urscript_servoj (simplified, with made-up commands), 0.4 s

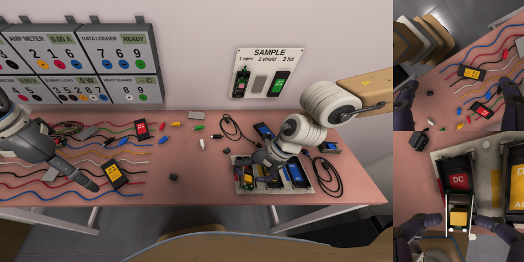R joints 101 50 -122 134 -51 -7 -80, 261 -218 34, -2 29 -96, -37 -89 -26, 46, tips 0 -31 130, 0 31 131. L joints 135 35 -111 133 -70 30 56, 287 231 209, 0 0 -100, 64 76 0, 126, tips 0 75 146, 0 -74 147. Torso joints 603. Base. Head -10 51. Camera 91 -14 530, 62 -11 -78, -18 -98 0
right: servoj([1.7692, 0.8699, -2.1256, 2.3454, -0.8973, -0.1163, -1.4010])
right: rq_move(162)
right: set_thumb([0.000, -0.031, 0.130])
right: set_index([0.000, 0.031, 0.131])
left: servoj([2.3588, 0.6185, -1.9414, 2.3174, -1.2130, 0.5262, 0.9772])
left: rq_move(0)
left: set_thumb([0.000, 0.075, 0.146])
left: set_index([0.000, -0.074, 0.147])
set_torso([0.603])
set_base([0.000, 0.000, 0.0000])
set_head([-0.1819, 0.8879])

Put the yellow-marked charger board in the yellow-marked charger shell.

right: rq_move(188)
right: set_thumb([0.000, -0.023, 0.130])
right: set_index([0.000, 0.023, 0.131])
